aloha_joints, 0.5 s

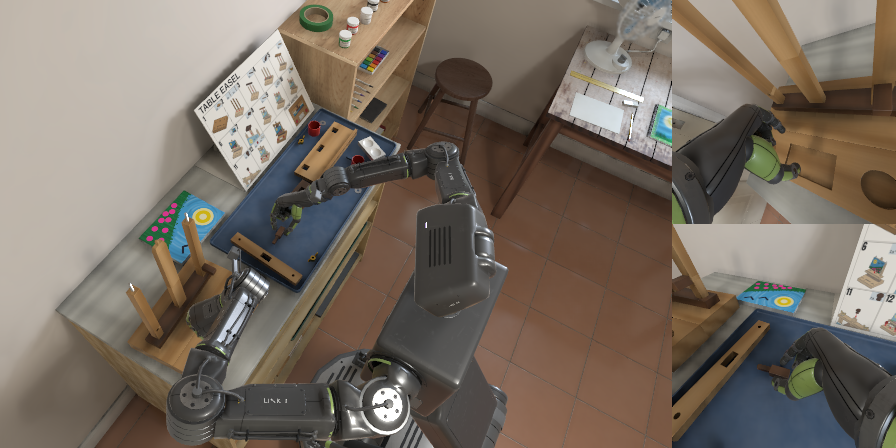R joints 50 60 -69 105 66 -32 52, 498 -170 27, -4 57 -82, 100 8 0, 11, tips 15 28 125, 15 65 125, 6 44 75, -10 40 66, -21 39 59. L joints 102 36 -114 115 61 -91 128, 473 183 94, 1 -2 -100, -70 -71 1, 36, tips 15 -12 124, 15 -81 125, 6 -44 74, -10 -40 66, -21 -39 60. Torso joints 420. Base. Camera 84 483 1276, 19 -51 -84, -87 -49 10
[1.776, 0.627, -1.984, 2.016, 1.060, -1.596, 2.234, 0.37, 0.015, -0.012, 0.124, 0.015, -0.081, 0.125, 0.006, -0.044, 0.074, -0.010, -0.040, 0.066, -0.021, -0.039, 0.060, 0.868, 1.051, -1.200, 1.837, 1.144, -0.556, 0.910, 0.12, 0.015, 0.028, 0.125, 0.015, 0.065, 0.125, 0.006, 0.044, 0.075, -0.010, 0.040, 0.066, -0.021, 0.039, 0.059, 0.420, 0.000, 0.000, 0.000]

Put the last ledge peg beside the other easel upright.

[1.776, 0.627, -1.984, 2.014, 1.061, -1.595, 2.232, 0.37, 0.015, -0.012, 0.124, 0.015, -0.081, 0.125, 0.006, -0.044, 0.074, -0.010, -0.040, 0.066, -0.021, -0.039, 0.060, 0.847, 1.039, -1.203, 1.821, 1.116, -0.538, 0.923, 0.10, 0.014, 0.031, 0.124, 0.015, 0.063, 0.125, 0.006, 0.044, 0.075, -0.010, 0.040, 0.066, -0.021, 0.040, 0.059, 0.420, 0.000, 0.000, 0.000]
